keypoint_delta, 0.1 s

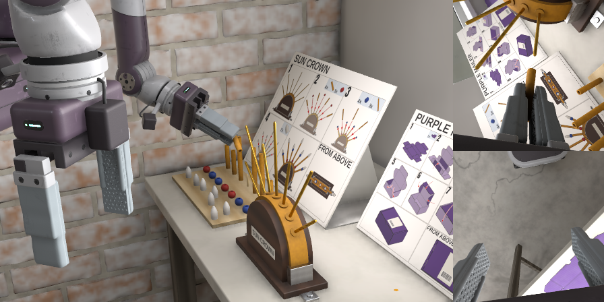R -139 243 503, 0 100 0, 38 0 92, 94. L -13 371 1131, 81 46 -36, -21 81 55, 10. Base. Camera 1317, -2 34 94, 100 5 0

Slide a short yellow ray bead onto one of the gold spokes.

R500500500 L502507492503493493500500498 B500500500
